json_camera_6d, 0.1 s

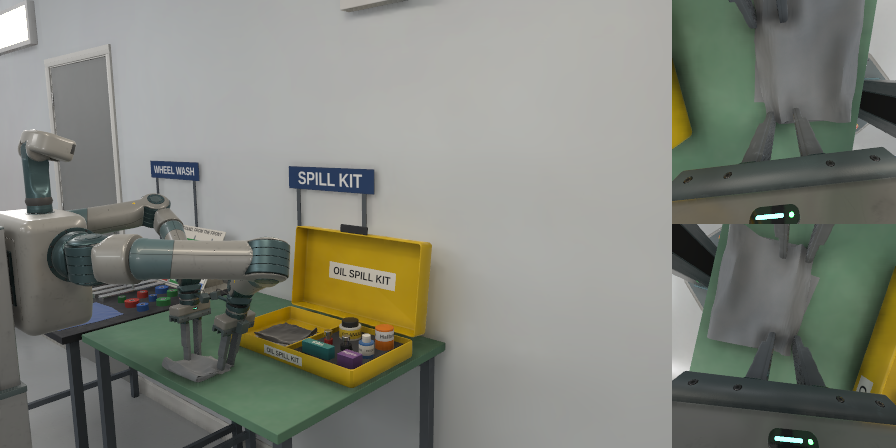R -332 421 1681, -23 94 25, 56 -8 82, 29. L -454 412 1763, 2 99 11, -57 10 -82, 31. Base. Camera 697, -1 -99 -16
{"right": {"position": [-0.332, 0.421, 1.681], "rotation": [-0.795, -0.332, 0.508, 0.561, -0.083, 0.824], "gripper": 0.029}, "left": {"position": [-0.454, 0.412, 1.763], "rotation": [0.821, 0.045, -0.569, -0.570, 0.103, -0.815], "gripper": 0.031}, "base": [0.000, 0.000, 0.000]}

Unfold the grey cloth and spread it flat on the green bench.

{"right": {"position": [-0.332, 0.423, 1.681], "rotation": [-0.795, -0.332, 0.508, 0.561, -0.083, 0.824], "gripper": 0.029}, "left": {"position": [-0.454, 0.415, 1.764], "rotation": [0.822, 0.047, -0.568, -0.570, 0.100, -0.816], "gripper": 0.030}, "base": [0.000, 0.000, 0.000]}
